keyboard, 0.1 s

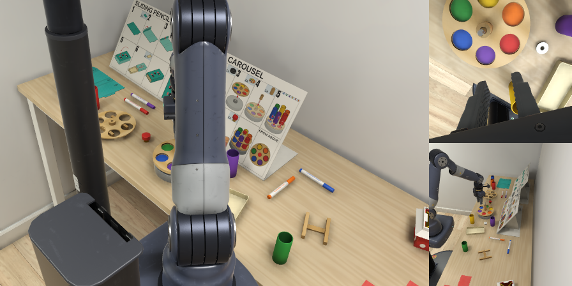R -33 733 922, 1 100 0, 99 -1 15, 30. Base. Camera 907, 5 63 77, 100 -7 0

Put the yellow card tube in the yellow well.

> d6 f4 s21 z31
